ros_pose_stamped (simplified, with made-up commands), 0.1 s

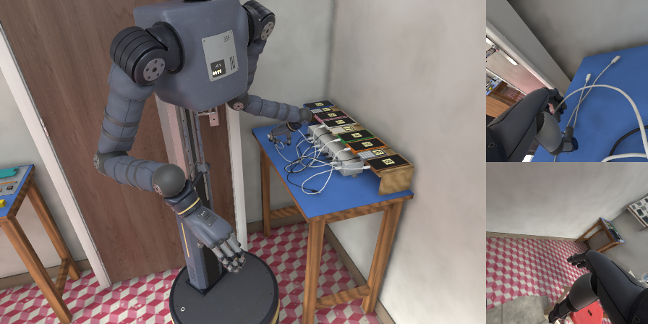R 340 -300 219, 0 0 -100, 99 17 0, 96, tips 15 -12 123, 21 106 124, 4 106 125, -13 107 122, -28 104 102. L -8 499 31, -10 7 -99, 98 17 -9, 23, tips 17 -22 106, 20 -73 108, 5 -49 94, -11 -46 87, -23 -43 76. Base. Camera 752 -672 830, -55 64 -54, 78 62 -5
right_pose: {position: {x: 0.3401, y: -0.3002, z: 0.2192}, orientation: {x: -0.644, y: -0.765, z: 0.002, w: 0.000}}
right_gripper: {position: 0.0960}
right_thumb: {thumb_x: 0.0150, thumb_y: -0.0121, thumb_z: 0.1230}
right_index: {index_x: 0.0211, index_y: 0.1057, index_z: 0.1242}
right_middle: {middle_x: 0.0039, middle_y: 0.1064, middle_z: 0.1253}
right_ring: {ring_x: -0.0126, ring_y: 0.1068, ring_z: 0.1216}
right_little: {little_x: -0.0282, little_y: 0.1044, little_z: 0.1022}
left_pose: {position: {x: -0.0084, y: 0.4989, z: 0.0307}, orientation: {x: -0.643, y: -0.764, z: 0.006, w: 0.063}}
left_gripper: {position: 0.0234}
left_thumb: {thumb_x: 0.0167, thumb_y: -0.0224, thumb_z: 0.1062}
left_index: {index_x: 0.0200, index_y: -0.0725, index_z: 0.1080}
left_middle: {middle_x: 0.0046, middle_y: -0.0491, middle_z: 0.0941}
left_ring: {ring_x: -0.0113, ring_y: -0.0458, ring_z: 0.0867}
left_little: {little_x: -0.0232, little_y: -0.0429, little_z: 0.0761}
base: {forward: 0.0000, left: 0.0000, turn_left: 0.000}

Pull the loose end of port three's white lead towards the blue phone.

right_pose: {position: {x: 0.3403, y: -0.3003, z: 0.2194}, orientation: {x: -0.644, y: -0.765, z: 0.002, w: 0.000}}
right_thumb: {thumb_x: 0.0149, thumb_y: -0.0120, thumb_z: 0.1231}
right_index: {index_x: 0.0211, index_y: 0.1056, index_z: 0.1243}
right_middle: {middle_x: 0.0039, middle_y: 0.1063, middle_z: 0.1253}
right_ring: {ring_x: -0.0126, ring_y: 0.1067, ring_z: 0.1216}
right_little: {little_x: -0.0282, little_y: 0.1043, little_z: 0.1022}
left_gripper: {position: 0.0241}
left_thumb: {thumb_x: 0.0164, thumb_y: -0.0226, thumb_z: 0.1065}
left_index: {index_x: 0.0173, index_y: -0.0709, index_z: 0.1075}
left_middle: {middle_x: 0.0055, middle_y: -0.0521, middle_z: 0.0981}
left_ring: {ring_x: -0.0113, ring_y: -0.0488, ring_z: 0.0897}
left_little: {little_x: -0.0233, little_y: -0.0449, little_z: 0.0791}
